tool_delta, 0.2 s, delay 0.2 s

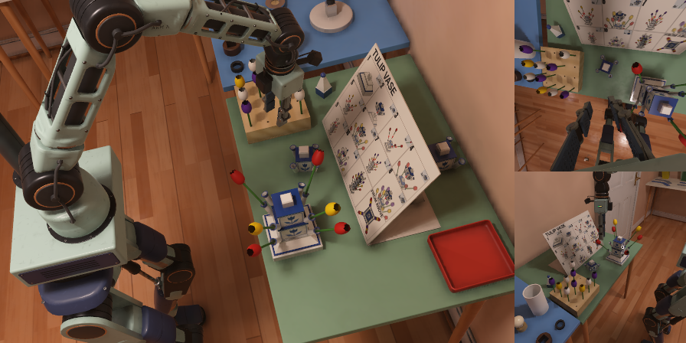R -83 985 841, -14 98 13, 56 19 -81, 38. Base. Camera 1212, -11 82 56, 99 13 0

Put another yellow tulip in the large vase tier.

R517407535491502484500 B500500500
